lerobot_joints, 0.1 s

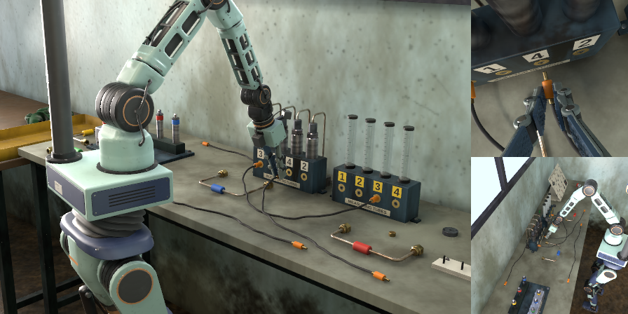R joints -5 38 3 115 -7 4 3, 574 85 67, 39 8 -92, 20 -98 0, 13. Torso joints 431. Base. Camera -597 -1366 700, 54 78 -30, 82 -57 1
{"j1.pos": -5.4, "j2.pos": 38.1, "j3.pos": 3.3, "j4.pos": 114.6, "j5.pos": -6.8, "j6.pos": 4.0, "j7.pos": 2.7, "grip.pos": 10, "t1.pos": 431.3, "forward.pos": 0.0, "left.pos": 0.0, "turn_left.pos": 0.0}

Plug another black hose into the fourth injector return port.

{"j1.pos": -5.4, "j2.pos": 38.2, "j3.pos": 3.4, "j4.pos": 113.8, "j5.pos": -6.8, "j6.pos": 4.8, "j7.pos": 2.7, "grip.pos": 0, "t1.pos": 431.3, "forward.pos": 0.0, "left.pos": 0.0, "turn_left.pos": 0.0}
